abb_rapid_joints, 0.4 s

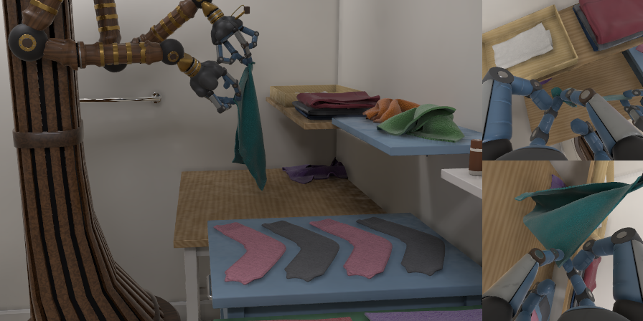R joints 2 -34 -5 125 19 -39 23, 496 -138 1114, 78 26 -57, 59 -61 52, 2, tips 0 -10 178, 34 0 132, -2 12 179, -34 0 133. L joints -84 -3 59 128 -1 -91 128, 591 31 1240, 55 -20 -81, 13 -94 32, 1, tips 0 8 177, 34 0 132, 0 -13 180, -34 0 132. Torso joints 724. Camera 46 -1943 1282, 25 95 -20, 97 -26 -1
T_ROB_R: MoveAbsJ [2.4,-34.5,-5.3,125.4,19.2,-38.9,23.0], vmax, fine, tool0;
T_ROB_R: g_MoveTo 2.0;
T_ROB_R: Set_thumb [0.0,-9.7,178.3];
T_ROB_R: Set_index [34.0,0.1,132.2];
T_ROB_R: Set_middle [-1.6,11.9,178.9];
T_ROB_R: Set_ring [-34.0,-0.2,132.7];
T_ROB_L: MoveAbsJ [-84.2,-2.6,59.3,128.4,-1.4,-91.2,128.5], vmax, fine, tool0;
T_ROB_L: g_MoveTo 0.9;
T_ROB_L: Set_thumb [0.0,7.5,177.2];
T_ROB_L: Set_index [34.3,-0.4,132.0];
T_ROB_L: Set_middle [0.3,-13.0,179.8];
T_ROB_L: Set_ring [-33.8,0.2,132.2];
Set_torso [723.5];

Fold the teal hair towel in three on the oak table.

T_ROB_R: MoveAbsJ [1.6,-29.0,-3.9,130.3,12.6,-55.1,21.5], vmax, fine, tool0;
T_ROB_R: g_MoveTo 0.0;
T_ROB_R: Set_thumb [0.0,-4.0,175.3];
T_ROB_R: Set_index [34.4,0.2,132.2];
T_ROB_R: Set_middle [0.1,5.0,175.4];
T_ROB_R: Set_ring [-34.4,-0.2,132.8];
T_ROB_L: MoveAbsJ [-82.6,-3.4,60.6,127.4,3.7,-89.4,122.3], vmax, fine, tool0;
T_ROB_L: g_MoveTo 0.0;
T_ROB_L: Set_thumb [0.0,3.5,174.7];
T_ROB_L: Set_index [34.0,-0.4,132.4];
T_ROB_L: Set_middle [0.5,-5.7,175.9];
T_ROB_L: Set_ring [-33.5,0.4,133.0];
